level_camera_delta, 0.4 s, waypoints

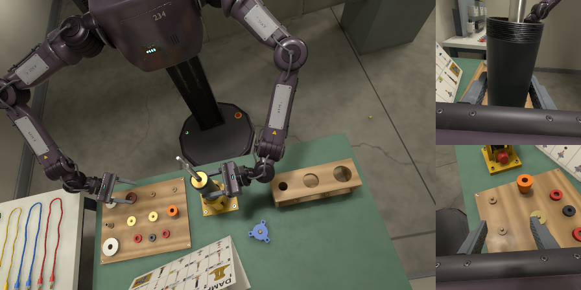R -552 914 235, 76 65 -8, -10 0 -99, 66. L -221 815 219, -98 10 -16, -16 0 99, 60. Base. Camera 1745, -19 89 40, 98 21 0

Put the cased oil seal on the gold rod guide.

R435567503501500503500 L499500500500500500490 B500500500
